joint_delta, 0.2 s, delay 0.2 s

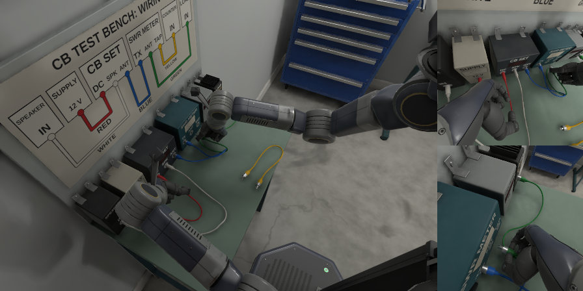R joints 23 38 -46 72 12 -88 126, 592 -187 887, 38 44 -81, -7 -86 -50, 1, tips 20 34 106, 19 57 108, 7 45 63, -10 43 56, -22 41 51. L joints 0 33 -8 75 33 -91 29, 523 32 949, -42 -58 -69, -88 8 47, 11, tips 17 -28 106, 18 -66 108, 6 -44 74, -10 -40 66, -22 -39 60. Torso joints 670. Base. Camera 270 278 1602, 29 -53 -80, -88 -47 -1

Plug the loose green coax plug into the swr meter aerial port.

R500500500500499501499499t501511495i502490494m500500500r500500500l500501499 L500500500500500500500499m500500500r500500500l500500500 B500500500
